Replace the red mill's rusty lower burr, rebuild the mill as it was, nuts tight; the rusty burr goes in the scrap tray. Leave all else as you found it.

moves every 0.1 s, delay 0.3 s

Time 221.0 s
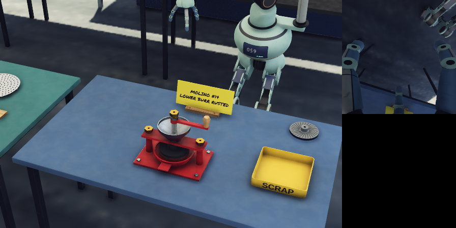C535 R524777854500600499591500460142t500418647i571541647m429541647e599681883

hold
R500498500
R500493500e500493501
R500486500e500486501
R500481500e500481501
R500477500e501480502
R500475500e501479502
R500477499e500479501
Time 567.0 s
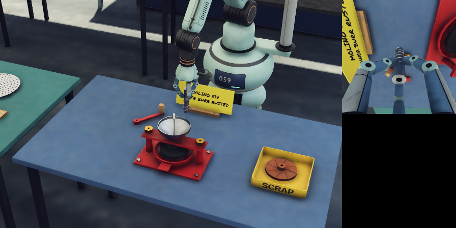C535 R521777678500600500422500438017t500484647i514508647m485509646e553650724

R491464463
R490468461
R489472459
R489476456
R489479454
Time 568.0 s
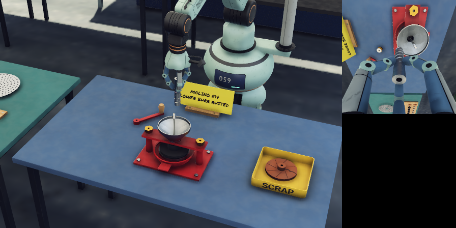C535 R511743637500600501422501438017t500484646i514508647m485509646e551658712

R499500495
hold
R500499500
hold
R500501500
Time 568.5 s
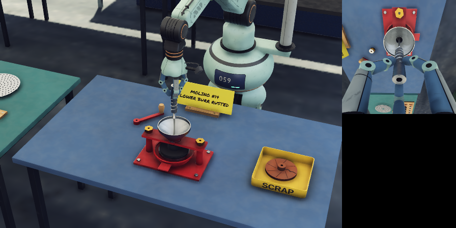C535 R509743627500600500422500438017t500484646i514508647m485509646e547670703

R500503501500500501500
R500505501
R500505500
R500506500i493494496m508496496
R500505500
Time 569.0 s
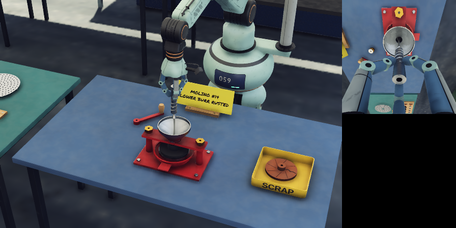C535 R508744627499600500422500438017t500484647i514508647m485509646e548669703

R500503500
hold
R501500500
hold
hold
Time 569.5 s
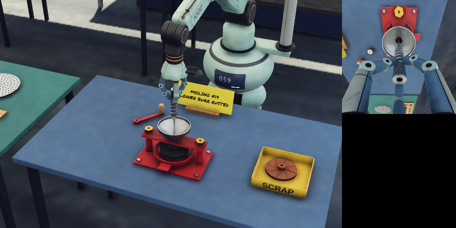C535 R508747627499600500422500438017t500484647i515508647m486509646e547670703

R500506501
R500513500
R500520500
R501525500
R501533500
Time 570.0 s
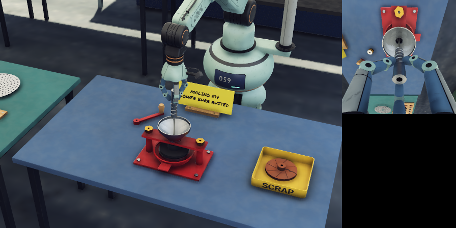C535 R509749627499600500422500438017t500484647i515508647m486509646e548670703

R500540500
R500545500
R500544500
R500537500
R500526500
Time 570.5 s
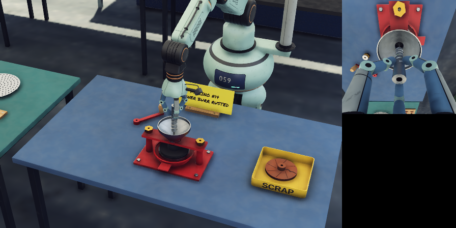C535 R509767627499600500422500438017t500484647i515508647m486509646e546675700

R501515500
R501509500
R500503500i492496496m507495496
hold
hold
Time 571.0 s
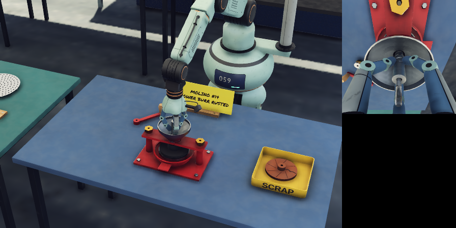C535 R509783627499600500422500438017t500484647i515508646m486509646e544682696

Rt500503498i496498498m504498498
Rt500499500i500499500m501500500
Rt500498500i502501500m498501500
R500498500t500496500i504502500m497502500
R500496500t500490500i509505500m491505500
R500492500
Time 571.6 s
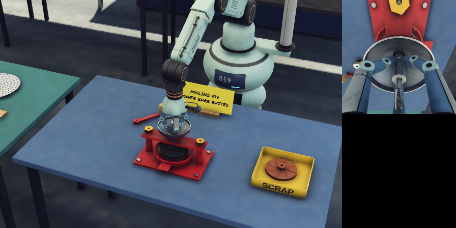C535 R509783627499600500422500438019t500483647i515508647m485509647e544682696

R500484500i505503500m495503500
R500474500t500498500m498501500
R500462500
R500453501
R498453503500498500500
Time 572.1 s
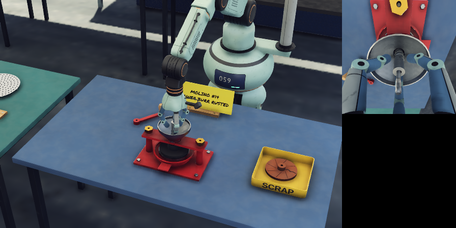C535 R509778627499600500422499438038t500473647i523513647m477514647e544680697

R495461508500496500500
R486479520500494500500
R478498532500491500500
R474514538500488500500
R473522540501485500500
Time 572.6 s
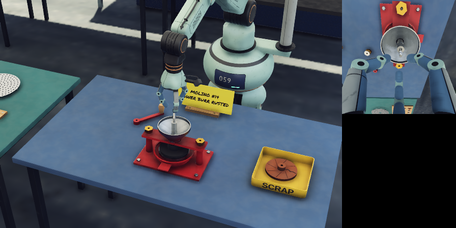C535 R507756629499600499424499435038t500473647i523513647m477514646e547671702

R474527539501483499500
R475529537500483499500
R475531538500482500500
R476531537500482500500
R476532536501482500500
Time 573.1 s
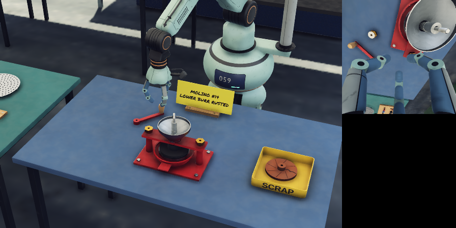C535 R493766650500600499444500417038t500473647i523513647m477514647e541665711

R476532535501482500500
R477533535500483500500
R477534535500485500500
R478533534500487501500
R480531532501489501500
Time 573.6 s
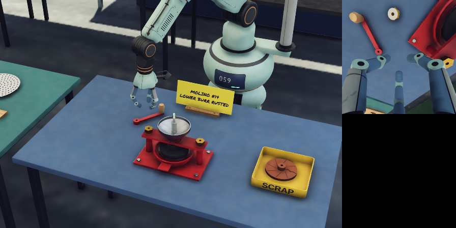C535 R479783670501600500475500403038t500473647i523513647m477514647e531668716

R484524524501492500500
R490515514500495500500
R495507507
hold
R500500500
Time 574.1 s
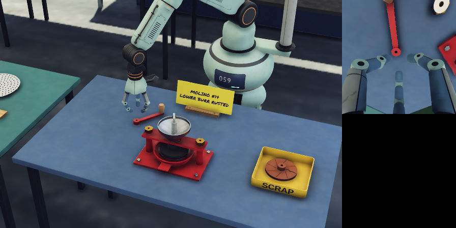C535 R469799686501600500495500400038t500473647i523513647m477514647e520675720

hold
R500501500t500498500i502502500m498501500
R500505500500498500500
R500511500500496500500
R500520500500494500500
R500526500500494500500
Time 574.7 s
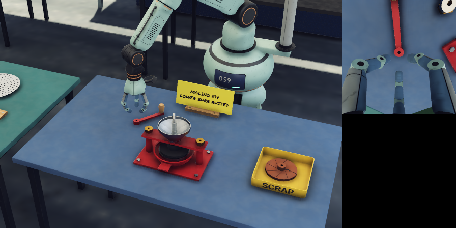C535 R468800687500600500496500400039t500472647i524514647m476514647e519676721

R501525500
R500521500
R500516500
R500511500
R500506500
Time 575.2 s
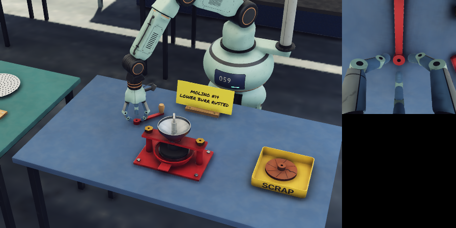C535 R468812687500600500504500400042t500471647i525515647m475515647e516683719

hold
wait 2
Rt500512500i490494500m510494500
hold
Rt500513500i489494500m510494500
Rt500503499i496498499m504498499
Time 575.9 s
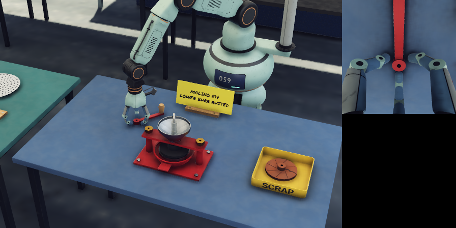C535 R468816687500600500504500400042t500471647i525515647m475515647e514687718

Rt500508495i490494494m510494494
Rt500513492i483490489m517490489
R500500499501499498500t500515492i482489488m519489488
R500499499504499494500i483490490m518489490
R499498499506500491500m517490490
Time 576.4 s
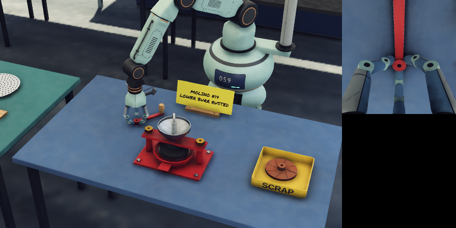C535 R468816687500600500504500400023t500481647i517510647m483510647e514687718

R498497499506500490500
R498495500505500492500m516490491
R499493500i481490489
R500486500501501499500
R501474499500502500500t500517492i478490487m516489491
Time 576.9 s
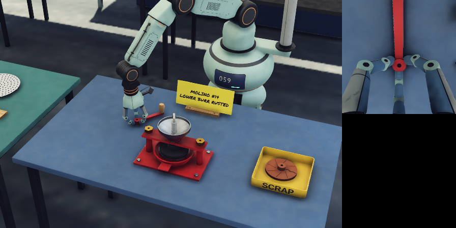C535 R468815686512599507505507400021t500482646i517509646m485509645e512692717

R502463497500505500500t500519490i475488484m518488489
R505455493501508499500t500521489i473487483m520486488
R509452487501511499500
R513453481500513499500i473487482m520487488
R516457476500515499500
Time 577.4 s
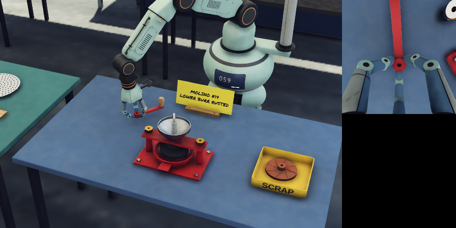C535 R468804686514599508502508400021t500482646i517509646m485509644e514687718

R519461472501516499500
R521465468501517500500
R523468466500517500500
R525471464500518499500
R525475464500518499500
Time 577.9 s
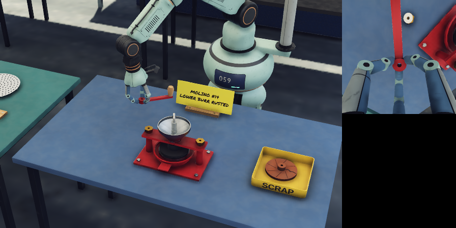C535 R476780675516599505476509403020t500482646i517509646m485509644e523674718

R527478461500518499500
R528480460500517499500
R527483460500515499500
R527485460499515499500m520488489
R528488459499514499500
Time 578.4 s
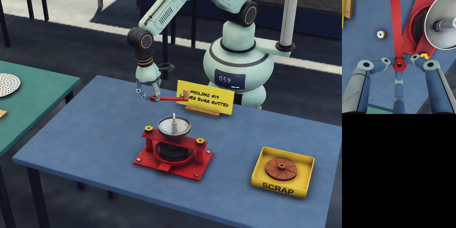C535 R490765655517599500446509417020t500482646i517509646m485509644e533669714

R528491460499511500500
R524497466500508500500
R516501477500506499500
R509503487
hold
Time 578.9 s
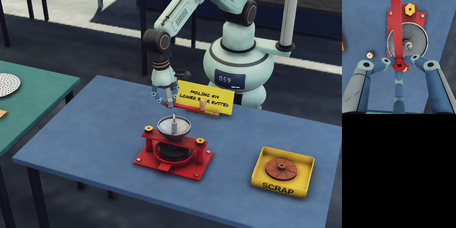C535 R505758633516599495426509433020t500482646i517509646m485509644e540672705

hold
R500499500499500499500
hold
hold
R497502502498500498500t501520488i473486481m519488489
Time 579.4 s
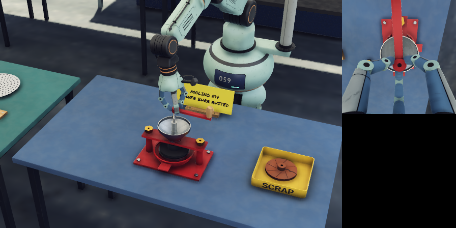C535 R510759626516599495423509437020t500482646i517509646m485509644e542675702

R495505504497501497500
R495506504498501497500
R497504502
R498504501
R498504501
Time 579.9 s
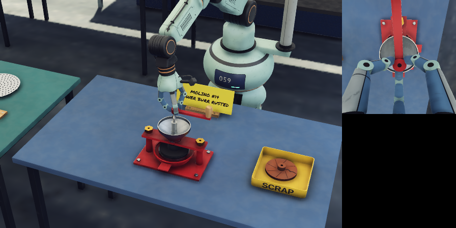C535 R509760627518598492422509438020t500483646i517509646m485509644e541674703

R499503500
R500503500
hold
Rt501520489i473485481m519489490
hold
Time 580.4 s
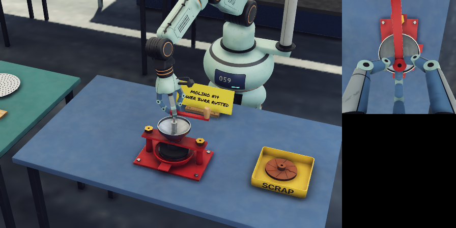C535 R508763627519598491422510438020t500482646i517509646m485509644e540675703

hold
R500505500
R500511500
R500514500
R500514500
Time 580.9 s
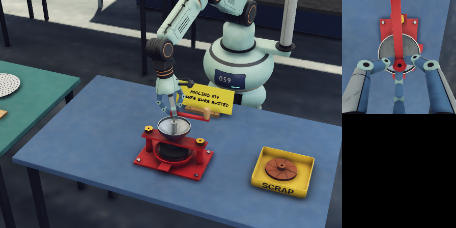C535 R508763627519598491422510438020t500483646i517509646m485509645e540676703

R500512500
R500513500
R500513500t500519490i475486484m523487486
hold
hold
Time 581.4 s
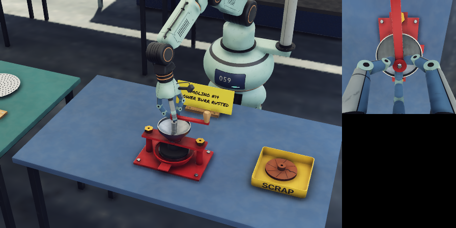C535 R508768627519598491422509438020t500483645i517509646m485508644e539677702

hold
R501505500
R501499499499500500500
R501497499
R501493499
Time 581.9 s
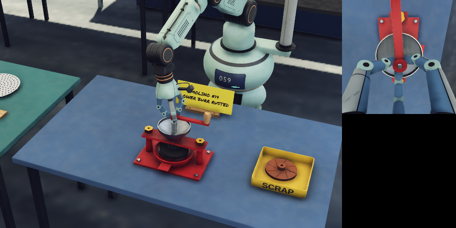C535 R508768627519598491422509438019t500483645i518509646m486507643e539677702

R501496499
R502499499500500499500
R502501500
R501501500
R501501500
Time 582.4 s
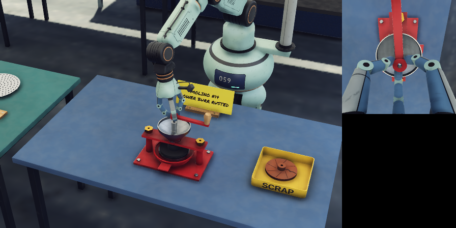C535 R508767627519598490422508438020t500482646i518509646m485507643e540676702

R500501500
R500501500
R500501499
R501501499
R501501499
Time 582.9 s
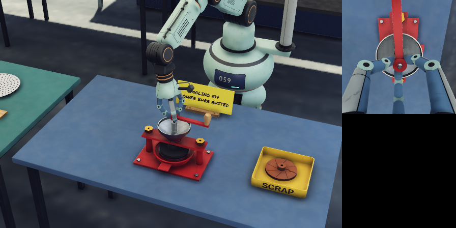C535 R508768627519598490422509438020t500483646i518509646m485507643e539677702

R501502499
R501503500
hold
hold
hold
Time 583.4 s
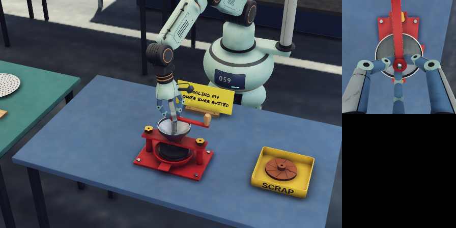C535 R508769627519598490422509438020t500483646i518509646m485507643e539677702

R501502500
R501504500
R500505500i475485484m523490487
R500504500
R500502500
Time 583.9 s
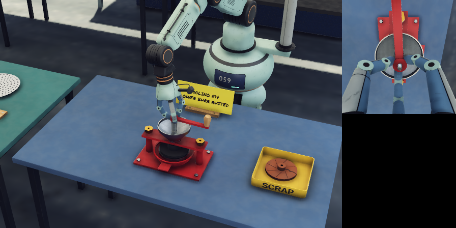C535 R508770627519598490422509438020t500483646i518509646m485507643e539677702

R501501499
hold
hold
R501500500500500500500t500515493i479489488m517491491
R501499500t500505498i493496497m506497498
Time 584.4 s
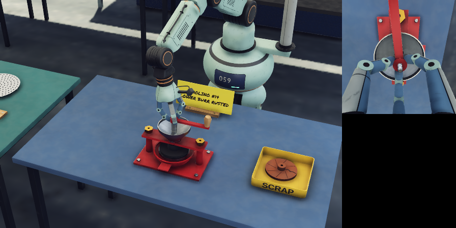C535 R508772627519598490422509438020t500483646i519509646m486508643e539678701

Rt500499500i501500500m499500500
R501499499t500497500i503502500m498502500
R501496499t500495500i504502500m496502500
R500492500t500490500i506505500m491506502
R500484500i504504500m490507502
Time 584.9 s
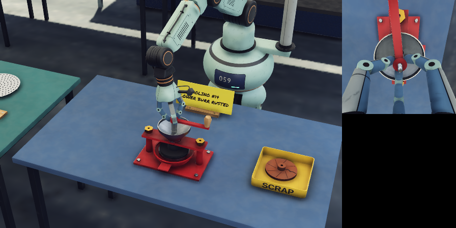C535 R508772627519598490422509438023t500481646i520509647m485508644e539678701

R500475500t500495500m493505502
R500465500m498502501
R500462502500498500500
R499474510500493501500
R498491521501486501500
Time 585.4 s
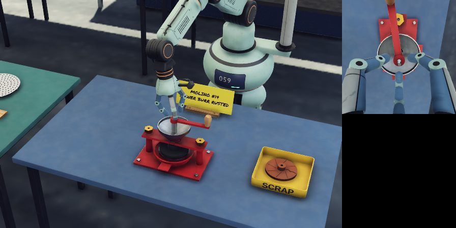C535 R508763627519598490422509438042t500471646i525514647m474515646e540675703

R497508531501475502500
R496520537501465503500
R497526538501459504500
R498526535500457505500
R498527533500455505500
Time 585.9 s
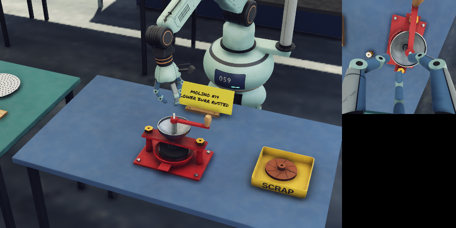C535 R507756638518598496443507418042t500471646i525514647m475515646e542668708

R498527533499454504500
R497528531498455503500
R498528531497455503500
R498530531497455503500
R498532531496457503500
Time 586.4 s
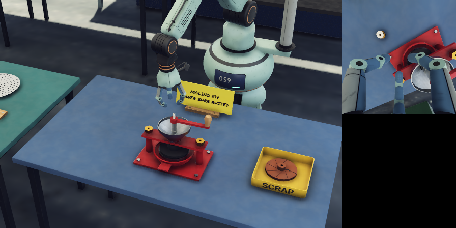C535 R505771657509599506521504402042t500471646i525514647m475515646e543663712

R498536530496460502500
R498535527497465501500
R499529518498476500500
R500521510499486500500
R500510504500494500500
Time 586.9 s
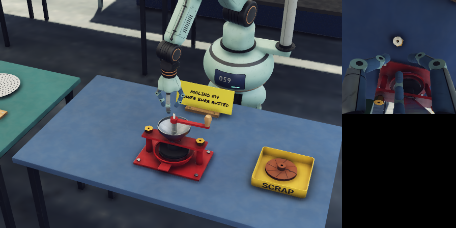C535 R504789673500600502584501446042t500471646i525514647m475515646e541661716

R500503501500498500500
hold
hold
R500506501
R500512502
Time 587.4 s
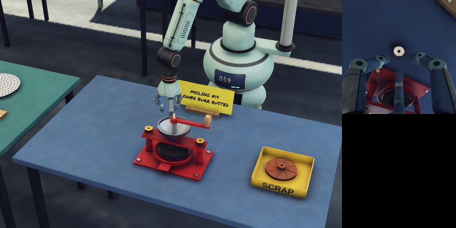C535 R504797677500600500593500464042t500471646i525514647m475515646e537664715

R499517502
R499521503
R500523502
R500521500
R500517500
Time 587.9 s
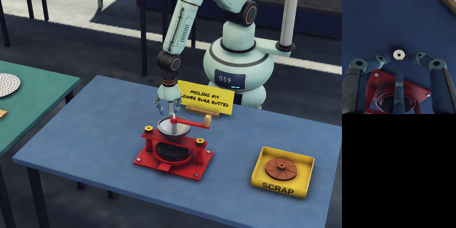C535 R503803678500600500593500463042t500471646i525514647m475515646e536667713

R500512500
R500506500
hold
hold
Rt500505500i495497500m505497500
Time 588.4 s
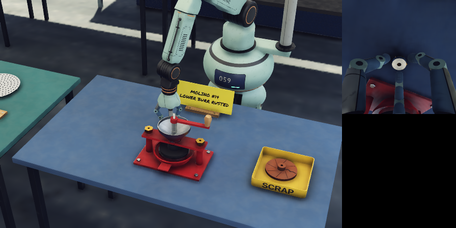C535 R503812678500600500593500463042t500471646i525514647m475515646e532674710

Rt500511500i489494500m510494500
Rt500511500m510494500
Rt500502500i496498499m503498499
Rt500503498i494497496m506496496
Rt500505497i492496495m508495495
Rt500504498i496498498m505497498
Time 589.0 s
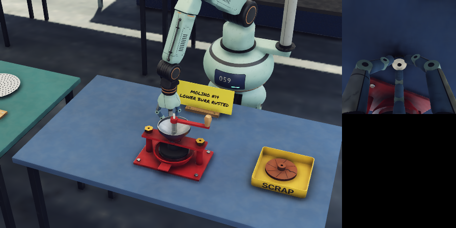C535 R503812678500600500593500463026t500480647i518510648m482511647e532674709

R500496500
R500491500t500503499
R500481500m505498498
R501470499
R501458494
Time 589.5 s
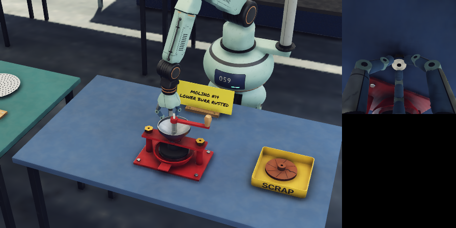C535 R503811678500600500593500463025t500480646i518510646m482510646e532673710

R501452488
R502451481
R502453475t500504499i495497498m506497498
R503456469t500505498i494497497m506496497
R503460465m507496497
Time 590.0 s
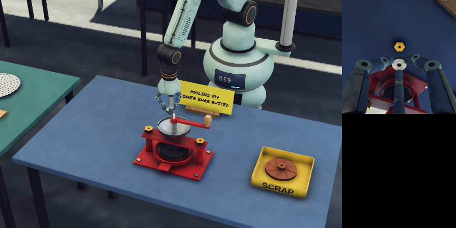C535 R504790675500600500593500463025t500480646i518510646m482511646e539662716

R503464461i493497497
R504468458
R504472454
R505476452
R505484452
